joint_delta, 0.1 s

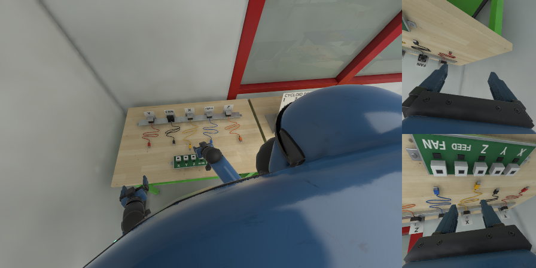R joints -8 -28 128 -7 -61 17, 398 -194 127, 63 -2 -77, 10 99 6, 54. L joints -9 -41 128 -13 -34 16, 369 199 144, 82 0 -57, 0 100 0, 94. Torso joints 807. Base. Camera 88 -33 867, 45 -25 -86, -48 -88 0

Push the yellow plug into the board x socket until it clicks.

R514615451536304522490 L500500500500501500500
